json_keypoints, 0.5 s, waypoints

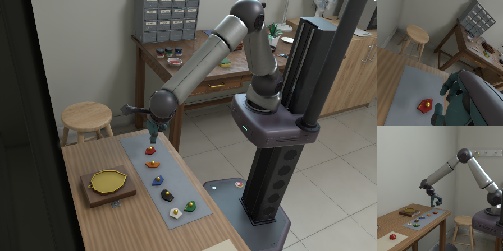R 512 102 57, 0 0 -100, -13 -99 0, 8, tips 18 30 106, 18 63 107, 6 43 74, -10 40 66, -21 39 60. Camera 699 938 721, -29 -77 -57, -96 27 11
{"arm": {"points": [512.0, 102.2, 176.7, 513.8, 116.2, 56.7, 510.1, 88.2, 56.7], "thumb": [17.5, 30.1, 106.3], "index": [17.7, 63.4, 107.4], "middle": [6.1, 43.4, 74.3], "ring": [-9.6, 40.2, 66.0], "little": [-21.1, 38.9, 59.6]}}

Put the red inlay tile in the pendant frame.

{"arm": {"points": [512.9, 102.1, 139.7, 514.7, 116.3, 19.7, 511.0, 88.0, 19.7], "thumb": [17.5, 29.9, 106.3], "index": [17.2, 63.5, 107.4], "middle": [6.0, 43.4, 74.4], "ring": [-9.7, 40.8, 66.0], "little": [-20.6, 38.8, 59.2]}}
